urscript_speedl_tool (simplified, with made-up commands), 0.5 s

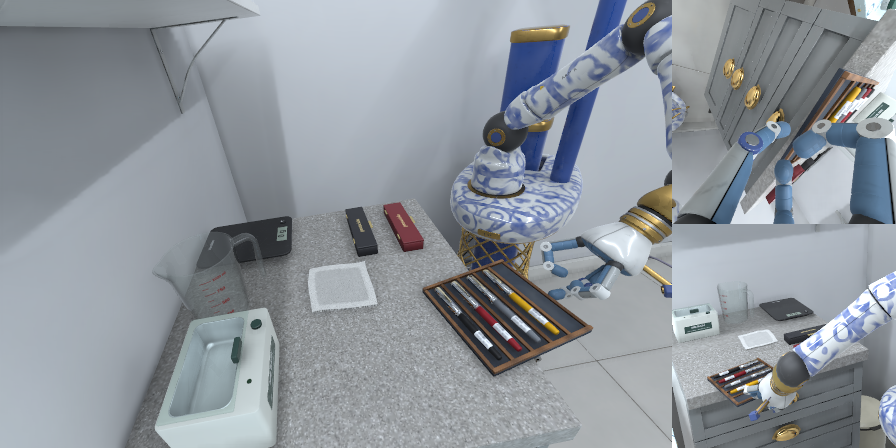R 338 440 391, -68 73 -9, -72 -68 -10, 9, tips 0 0 147, 16 10 108, -17 9 108. Camera 438, -6 54 84, 99 12 0

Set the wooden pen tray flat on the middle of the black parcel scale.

speedl(in_tool([0.012, 0.040, 0.048, -0.05, 0.00, -0.01]), a=5)
rq_move(238)
set_thumb([0.000, 0.000, 0.000])
set_index([0.000, 0.000, 0.000])
set_middle([0.000, 0.000, 0.000])
